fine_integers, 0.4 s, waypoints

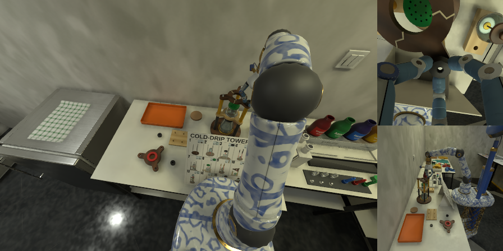R 524 -49 322, 0 1 -100, -29 -96 -1, 21, tips 0 -19 146, 16 10 146, -17 8 146. Base. Head 8 53. Camera 14 161 774, 59 8 -80, 14 -99 0
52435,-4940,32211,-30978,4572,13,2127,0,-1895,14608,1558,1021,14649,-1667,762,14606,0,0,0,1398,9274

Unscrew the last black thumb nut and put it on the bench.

52427,-4933,32316,-29864,-9703,-16,657,0,-265,13738,-521,-354,13254,517,-215,13246,29,-15,-2,1394,9269
